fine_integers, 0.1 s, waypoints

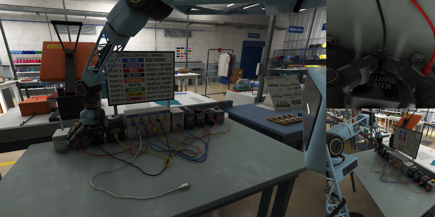R 951 61 62, 16 -6 -98, 35 94 0, 6, tips 0 -16 175, 30 127 155, 0 13 177, -30 125 156. Camera 196 412 451, 61 -73 -30, -77 -64 -1
95104,6126,6231,5320,29203,-501,557,0,-1605,17477,3034,12659,15518,0,1282,17687,-3034,12538,15639

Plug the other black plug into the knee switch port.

95598,5789,6314,5273,29119,-495,0,0,1000,16121,3034,12563,15529,0,-2458,15556,-3034,12674,15576
